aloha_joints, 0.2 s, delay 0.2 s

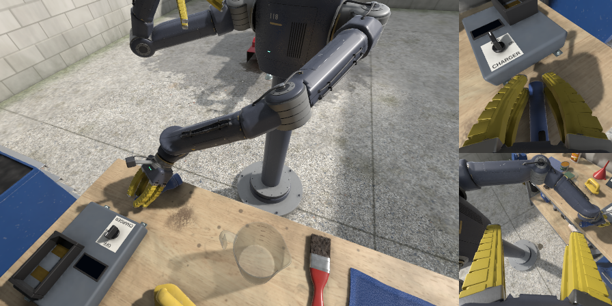R joints 70 47 -3 141 -98 118 -2, 322 -198 431, 22 74 -63, 89 -42 -18, 110. L joints 84 -5 -113 58 -154 48 69, 824 -162 40, 75 -25 -61, -32 -95 0, 26. Camera 907 301 636, -52 -40 -75, -56 83 -5
[1.460, -0.090, -1.970, 1.019, -2.685, 0.844, 1.196, 0.24, 1.216, 0.821, -0.045, 2.459, -1.704, 2.066, -0.029, 1.00]

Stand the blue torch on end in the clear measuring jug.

[1.604, -0.063, -1.954, 1.114, -2.556, 0.909, 1.123, 0.00, 1.216, 0.821, -0.045, 2.459, -1.704, 2.066, -0.029, 1.00]
